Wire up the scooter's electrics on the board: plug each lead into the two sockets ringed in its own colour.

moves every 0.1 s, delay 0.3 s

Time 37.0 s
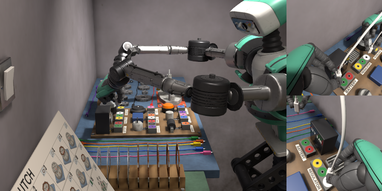C517 R470623652523592470421500438001t515534624i518555626m506545563r490543556l478542551e557584704 L472609605529580553588499453001t515464624i516442626m507455563r490457556l478459551e539576508

hold
hold
hold
R499502500501501498500
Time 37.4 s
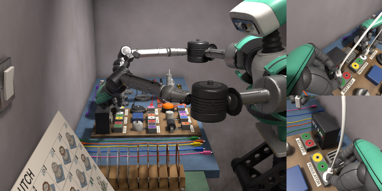C517 R471627653525592471423501436001t515534624i518555626m506545563r490543556l478542551e557585703 L472612605533576556587500450001t515465624i516442625m507456565r490458558l478459552e538579508

R498503500502501497500
R498504499502501497500
R499503500
R500504500
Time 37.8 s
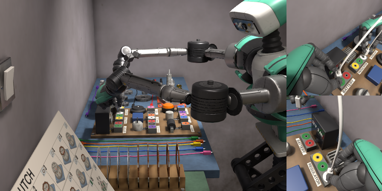C517 R470627653526592471423502436001t515534624i518555626m506545563r490543556l478542551e556585703 L472612605533576556587500450001t515464624i516442625m507456565r490458558l479460553e538579508

R501504500
R501506500
R501506500
R501505500
